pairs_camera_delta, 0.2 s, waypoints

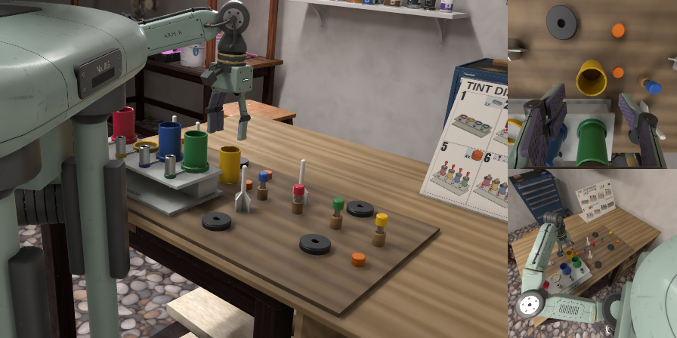R -57 -91 1205, -6 93 36, 77 27 -58, 69. Base. Camera 498, 6 -93 -36

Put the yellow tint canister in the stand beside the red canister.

position x=+6 y=+9 z=+12 rotation rx=+0.5 ry=+0.1 rz=-0.3 | base forward=+0 left=+0 turn_left=+0.0
